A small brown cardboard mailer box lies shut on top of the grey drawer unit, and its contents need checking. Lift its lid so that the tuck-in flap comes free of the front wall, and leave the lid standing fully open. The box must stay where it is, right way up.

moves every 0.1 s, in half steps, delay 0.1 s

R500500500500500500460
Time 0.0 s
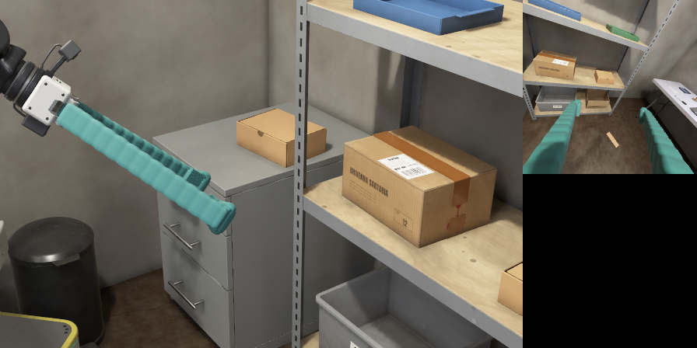C526 R481639511579561504523476406190e325501582

R500502507499500502460
R499504517496498502460
R501508538490496503460
R501516561486492505460
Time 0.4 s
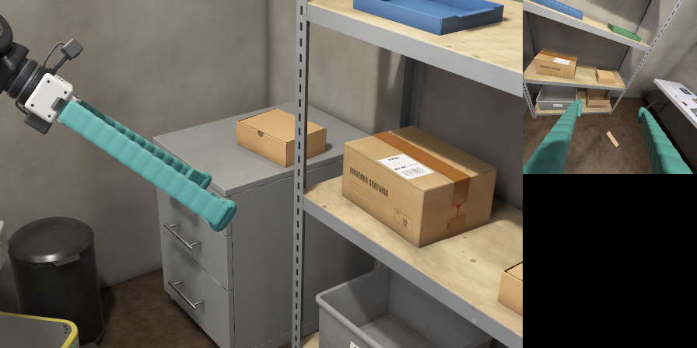C526 R481640513578562503524474406178e324500583

R499522587481488508460
R497526606477484510460
R497528619477480510460
R496530620477476510460
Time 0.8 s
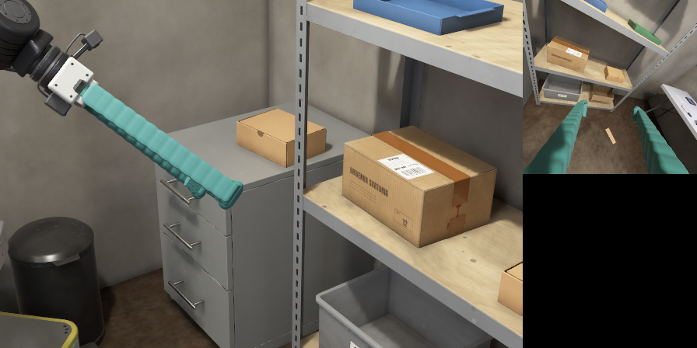C526 R481645533575567500534462414150e319499593

R496530620477472510460
R496528620478468509460
R494528619480464507460
R493528621480462507460
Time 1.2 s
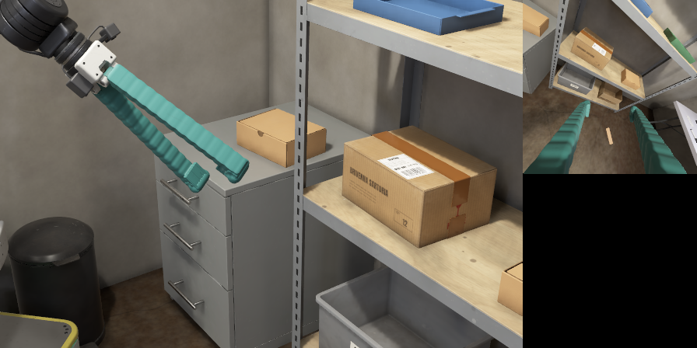C526 R480652559570572501552450431127e314498600

R493526624481462505460
R495528622481460505460
R493528621482456507460
R493528621482456507500
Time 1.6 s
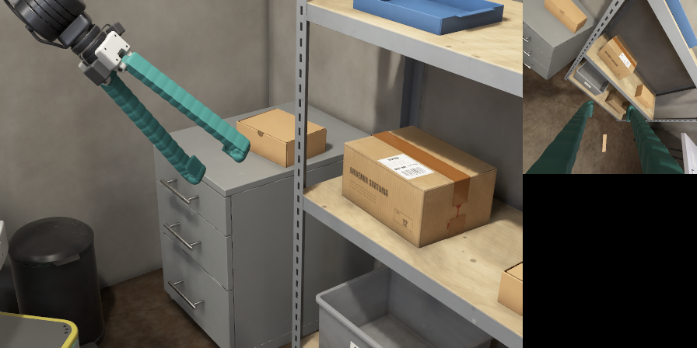C526 R478657585566575505569442458108e311498603

R493528621484454505500
R492528622484454505500
R493528621482452504500
R495528622482450504500
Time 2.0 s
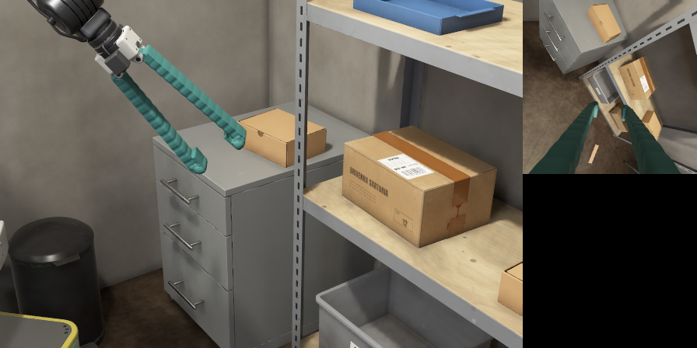C526 R477663612561578512579440491074e314498605

R495528622480446503500
R495528622476440502500
R497528622472436501500
R500528621470432500500
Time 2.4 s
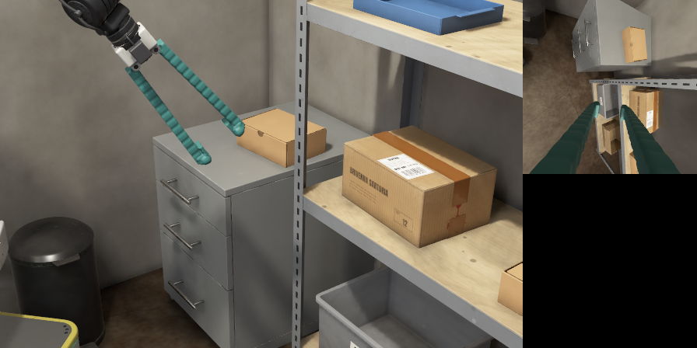C526 R476670638554582519575443535070e322499607

R501530620470428502500
R503530618470424507500
R506534620470424512500
R510536619471426515500
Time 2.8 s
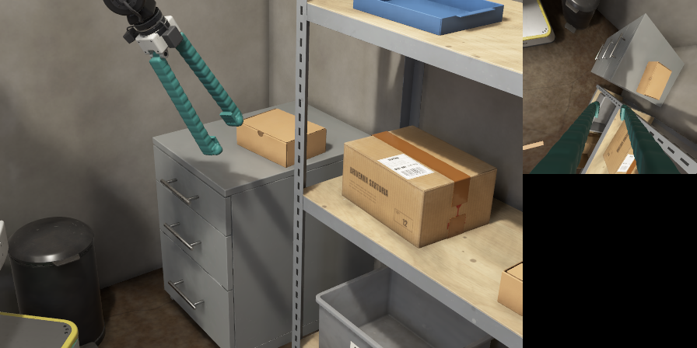C526 R477676664541589522545460580070e335501614

R512536610474432518500
R513536598477442520500
R515534589480452523500
R518532579483462525500
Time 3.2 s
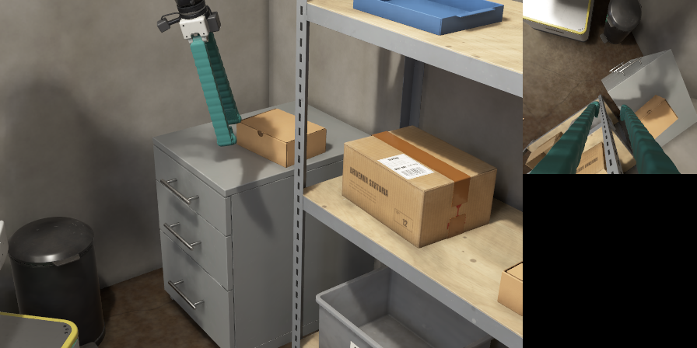C526 R479683684522596516510481598070e358508628

R518528569485470526500
R518528565486474525500
R519528557487478523500
R519526550487480523500
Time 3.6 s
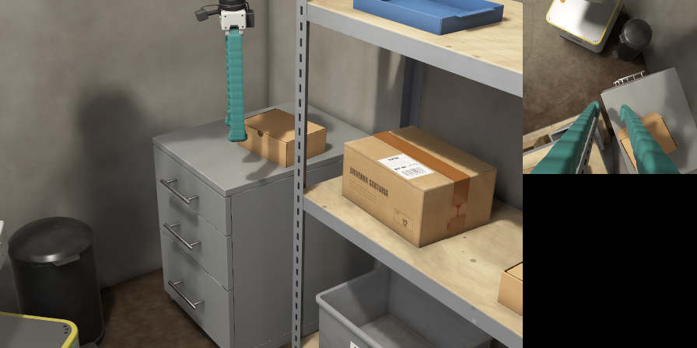C526 R483690702498600504486496599070e381521645

R522524547486482522500
R522524547487484520500
R522524544487486520500
R524524538489488521500
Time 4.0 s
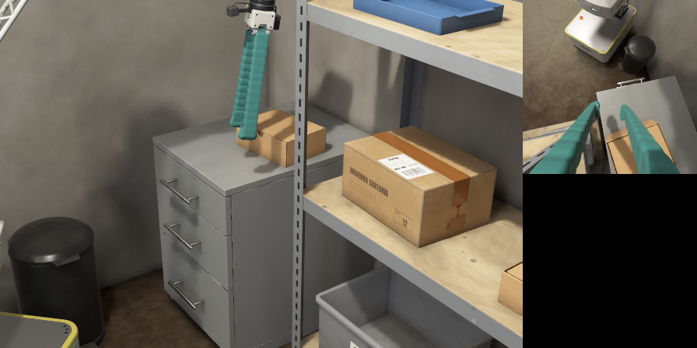C526 R487694713482598492473503596070e401538661

R524524538489488521500
R522520530489490517500
R517518523492494514500
R510510513495498509500
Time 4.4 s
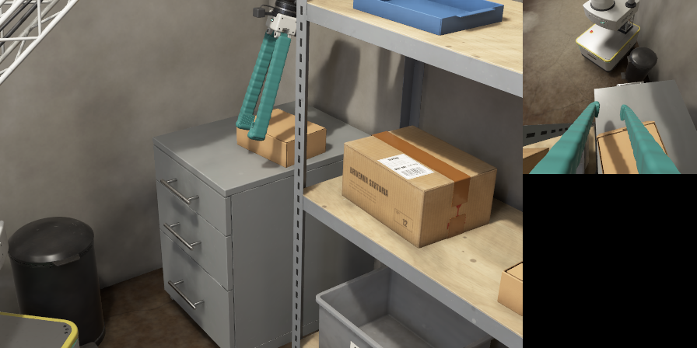C526 R492699721470594481464507593070e417559676

hold
hold
R502498497
hold
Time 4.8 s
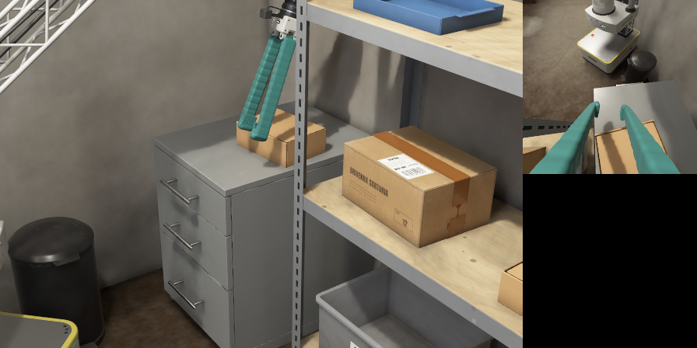C526 R493700723468592480463507593070e422566679

R504502501
R511506506
R519512512
R523516515502500501500
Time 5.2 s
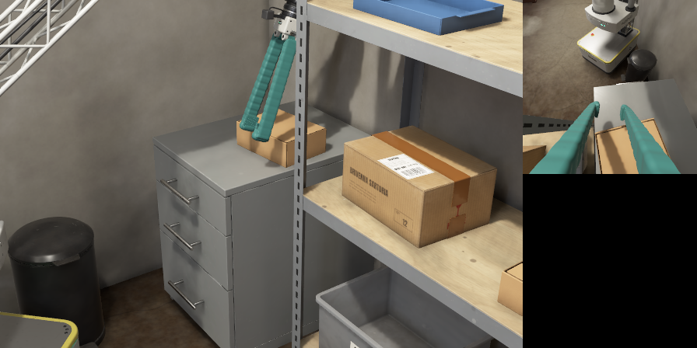C526 R494701723468592480464507593070e423567679

R523516515
R517512511
R510508507
R506508505
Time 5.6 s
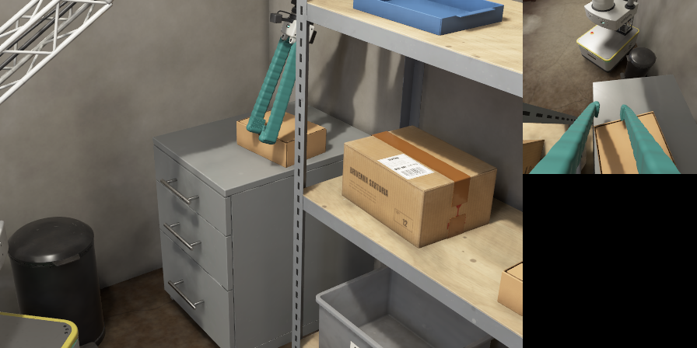C526 R499704726467592481463506593070e427574682

R505508504
R505506504
R503508502
R502514501
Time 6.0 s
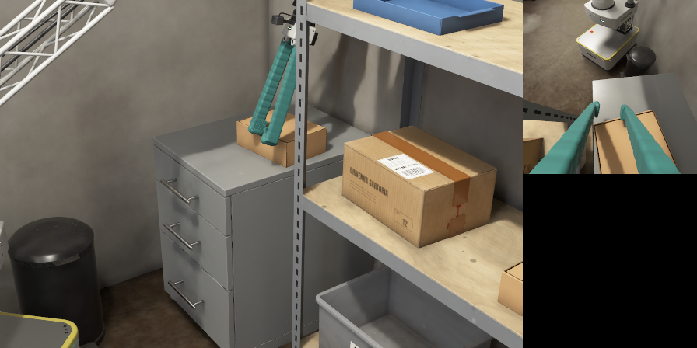C526 R500705727467592481463506593070e428576683

R500520500
R500524500
R501528498
hold
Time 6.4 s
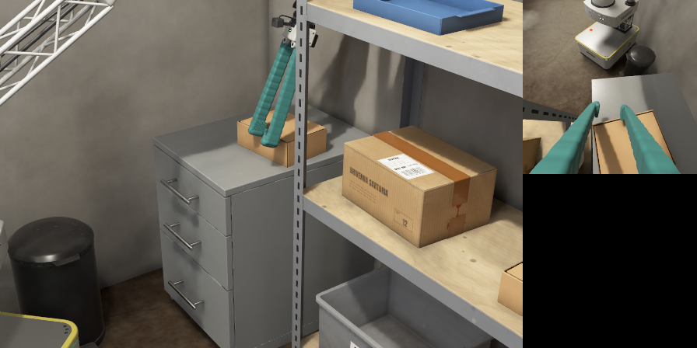C526 R500707728467593483463504593070e428576682

hold
hold
R504520501486496492500
R506516502482490484500
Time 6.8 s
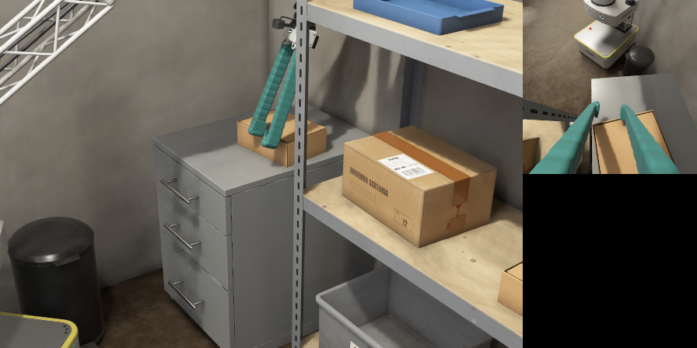C526 R500707727467593484462502593071e429575681

R504516501483488479500
R501516498485488476500
R500516500487486475500
R500516500488486476500
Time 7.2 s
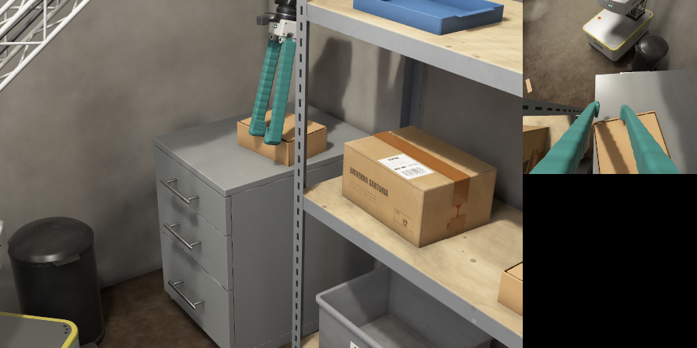C526 R501706728484596478456513589070e419566683

R501516498488486476500
R501516498487484477500
R501516498487484477500
R500518500489484479500
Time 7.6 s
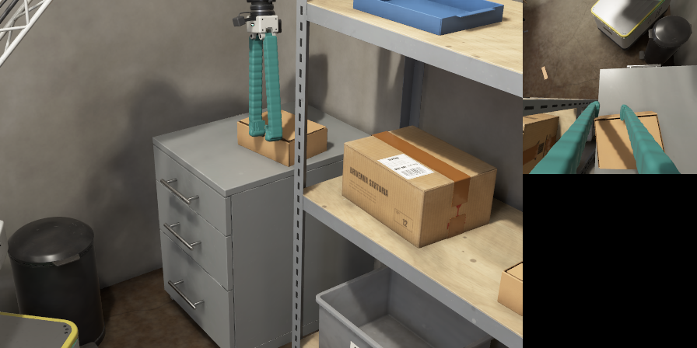C526 R502705729504597476452523585070e405552683

R499516502486484479500
R499514502480484480500
R499514502477484480500
R499514502477484480500
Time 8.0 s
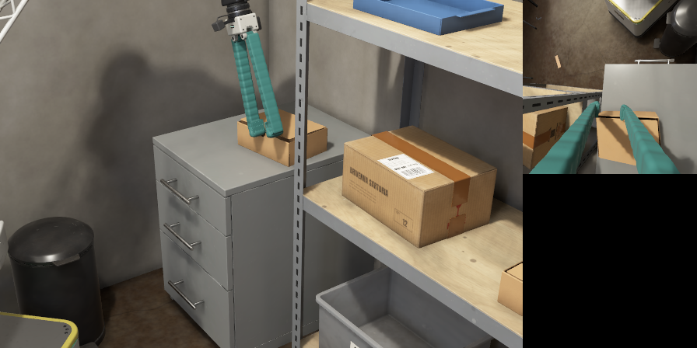C526 R502703729523594474450535579069e393543683

R499514502477482480500
R500514503479482479500
R500514503479482479500
R499514504479482479500
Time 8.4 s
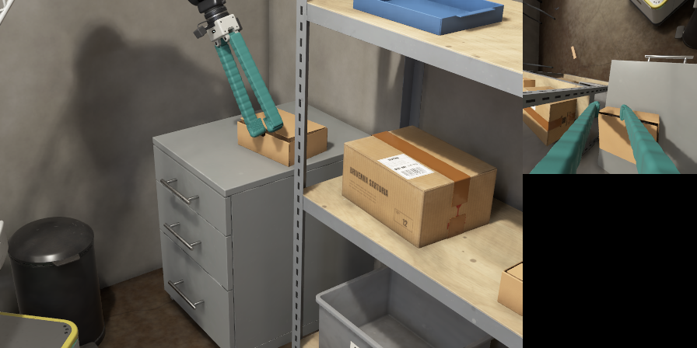C526 R502701730542586471449549571068e384539686

R499514504479482481500
R499514504481482483500
R502504504483488489500
R502494504
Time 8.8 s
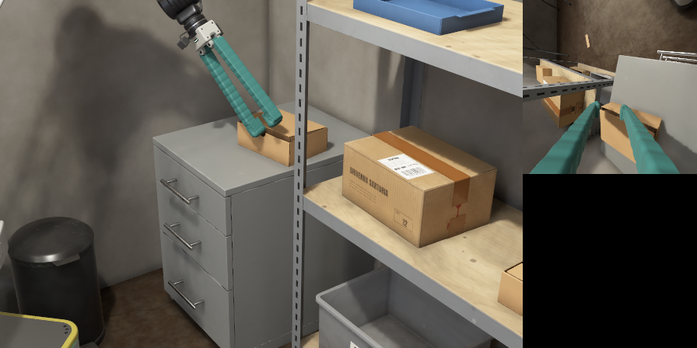C526 R502700731558576471451561562068e377536688

R505490504
R506486505
R505484504
R505484504
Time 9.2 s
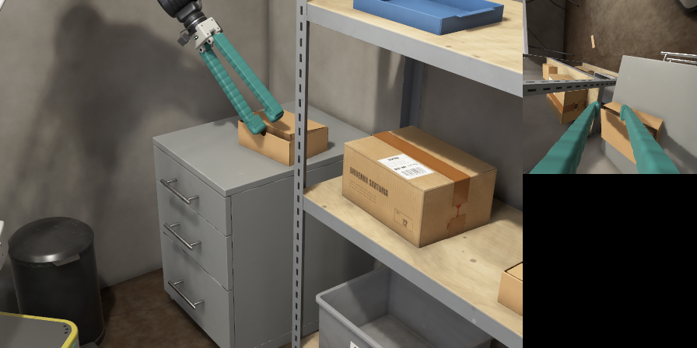C526 R503697732558575468450563559070e376537690

R506480502
R506476502
R506474505
R508474506
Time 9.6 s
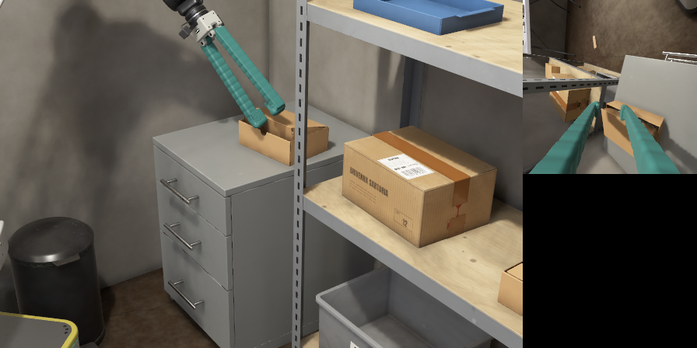C526 R504693733558575468449564558070e376537689

R510468507
R511466509
R513466510
R514468511
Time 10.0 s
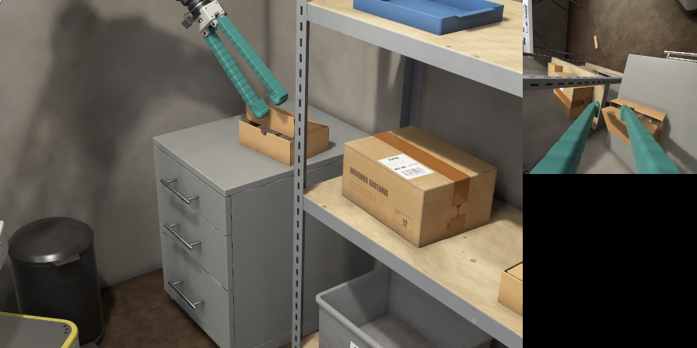C526 R506686735557575468449564558070e375536688

R513472510
R511480509
R506488505
hold
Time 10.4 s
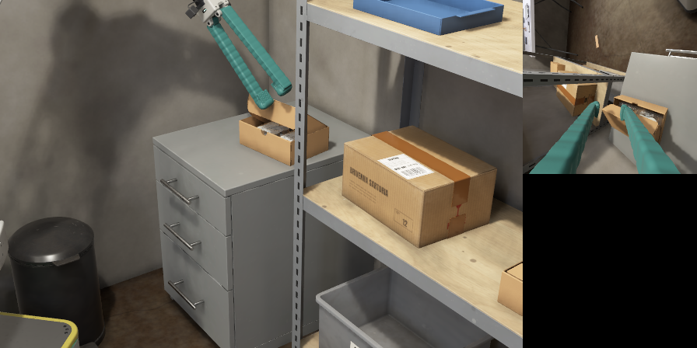C526 R509681737557575468449564558070e375535688

hold
hold
R505492504
R512482507
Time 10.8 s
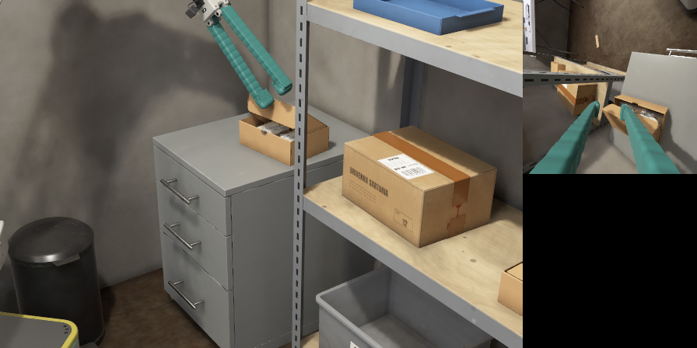C526 R509680737558575468450564558070e375535688

R517474511503500500500
R521472516503498500500
R527468521506496499500
R535466527510494497500
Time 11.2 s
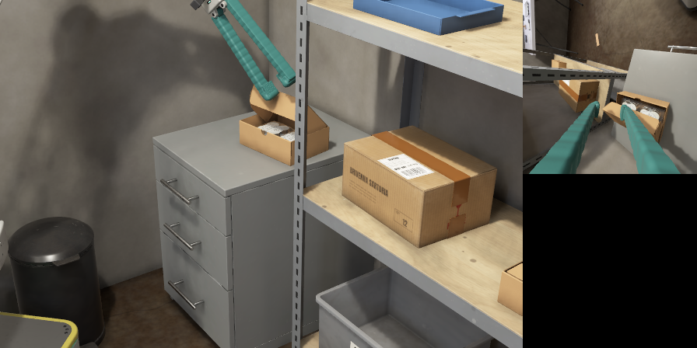C526 R513675740558576469449563559070e375535687

R540466530512492497500
R545470537514492495500
R549476538516490495500
R554484539519488495500
